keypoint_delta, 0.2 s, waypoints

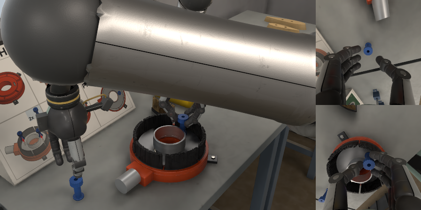R 63 502 759, 1 100 1, 100 -1 -6, 23, tips 0 -20 144, 23 12 145, 0 21 147, -23 12 145. L -172 494 574, 0 100 1, 47 1 -88, 34, tips 0 26 145, 23 -25 146, 0 -25 147, -23 -25 147. Base. Camera 593, 0 53 85, 100 0 0

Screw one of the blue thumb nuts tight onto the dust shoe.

R501500500527500518475501480t500509497i500501500m500490497r500501500 L500500500503500497498500505t500501500i500500501m500500500r500500500 B500500501
